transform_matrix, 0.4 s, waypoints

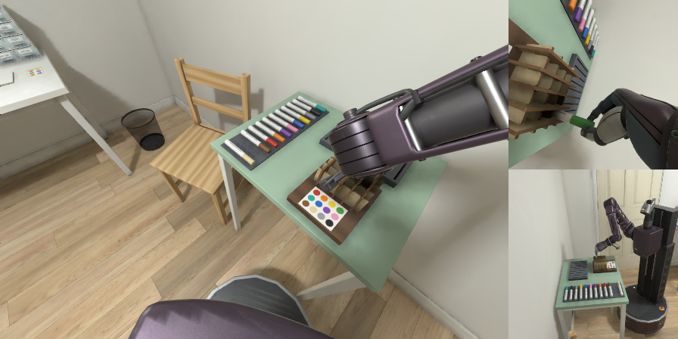R 427 -163 140, 18 -77 -61, 97 24 -2, 4, tips 15 27 105, 14 50 105, 5 38 53, -9 36 47, -18 35 43. Base. Camera 123 20 410, 59 17 -79, 28 -96 0
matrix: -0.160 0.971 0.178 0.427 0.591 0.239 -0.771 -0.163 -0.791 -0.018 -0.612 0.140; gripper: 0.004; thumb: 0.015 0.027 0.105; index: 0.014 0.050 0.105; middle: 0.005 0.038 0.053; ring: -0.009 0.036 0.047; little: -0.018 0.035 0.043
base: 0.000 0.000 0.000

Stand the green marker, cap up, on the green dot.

matrix: -0.159 0.971 0.179 0.428 0.592 0.239 -0.770 -0.163 -0.790 -0.017 -0.612 0.138; gripper: 0.011; thumb: 0.015 0.022 0.105; index: 0.014 0.055 0.106; ring: -0.009 0.035 0.047
